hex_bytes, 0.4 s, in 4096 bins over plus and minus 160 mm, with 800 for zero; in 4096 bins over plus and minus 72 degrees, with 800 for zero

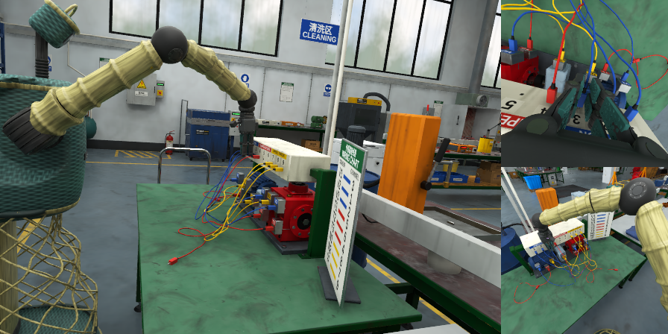R 5 227 1582, 9 100 4, -31 -1 95, 13. Base. Camera 533, 2 18 98, 100 -10 0

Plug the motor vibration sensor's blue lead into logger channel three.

78B7FD811800800800FF9800800800
